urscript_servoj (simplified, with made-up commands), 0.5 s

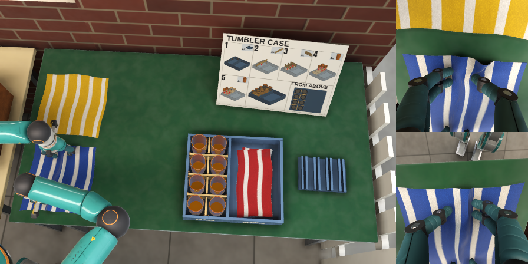R joints 97 37 -78 112 80 -85 -14, 376 0 17, -1 1 -100, -35 94 1, 36, tips 0 -27 145, 12 26 146, -12 26 146. L joints 97 37 -74 81 -97 85 -5, 539 54 17, 0 2 -100, 35 -94 -2, 33, tips 0 26 146, 12 -24 147, -12 -25 147. Torso joints 426. Base. Camera 346 -591 1461, 30 14 -94, 40 -92 -1
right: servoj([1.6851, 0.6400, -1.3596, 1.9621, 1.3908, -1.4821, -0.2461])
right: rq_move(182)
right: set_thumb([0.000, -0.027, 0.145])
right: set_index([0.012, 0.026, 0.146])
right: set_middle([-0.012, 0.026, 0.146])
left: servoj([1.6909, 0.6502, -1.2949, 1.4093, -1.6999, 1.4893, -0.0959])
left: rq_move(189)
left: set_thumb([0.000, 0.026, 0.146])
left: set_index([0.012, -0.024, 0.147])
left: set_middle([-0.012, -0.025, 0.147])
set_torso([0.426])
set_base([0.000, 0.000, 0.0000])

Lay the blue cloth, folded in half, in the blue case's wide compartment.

right: servoj([1.6818, 0.6399, -1.3625, 1.9582, 1.3891, -1.4792, -0.2499])
right: rq_move(232)
right: set_thumb([0.000, -0.020, 0.146])
right: set_index([0.012, 0.019, 0.146])
right: set_middle([-0.012, 0.018, 0.147])
left: servoj([1.6890, 0.6466, -1.2980, 1.4027, -1.7014, 1.4878, -0.0990])
left: rq_move(225)
left: set_thumb([0.000, 0.016, 0.146])
left: set_index([0.012, -0.014, 0.147])
left: set_middle([-0.012, -0.015, 0.147])
